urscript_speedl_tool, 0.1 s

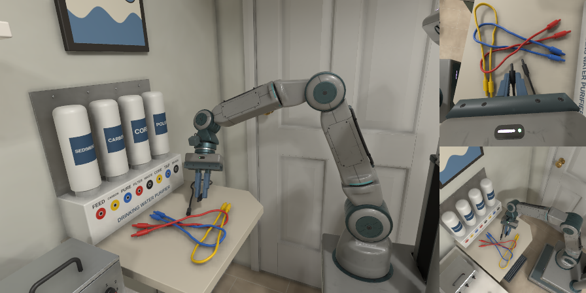R -78 367 722, -13 87 -48, -97 -1 24, 12. Base. Camera 424, -2 29 96, 100 6 0

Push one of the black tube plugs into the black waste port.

speedl(in_tool([0.028, 0.036, -0.029, -0.35, -0.01, 0.63]), a=5)
rq_move(255)
set_base([0.000, 0.000, 0.00])
